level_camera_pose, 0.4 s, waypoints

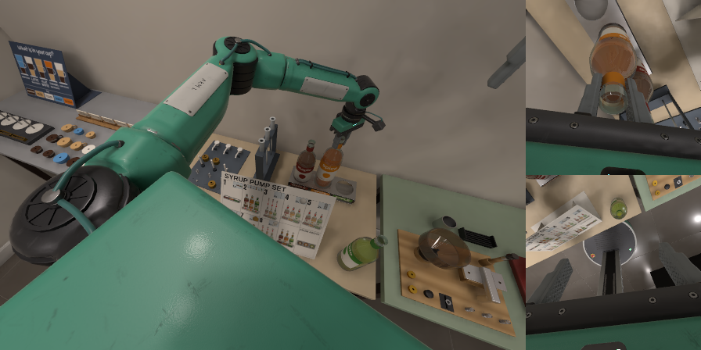R 349 122 205, 0 100 0, 82 0 -58, 110. L 289 517 513, 1 100 0, -87 1 -49, 28. Base. Head 35 54. Camera 831, 0 82 58, 100 0 0
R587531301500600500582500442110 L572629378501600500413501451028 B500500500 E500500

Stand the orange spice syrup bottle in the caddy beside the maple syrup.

R587530301 L573634378501600499413501451000
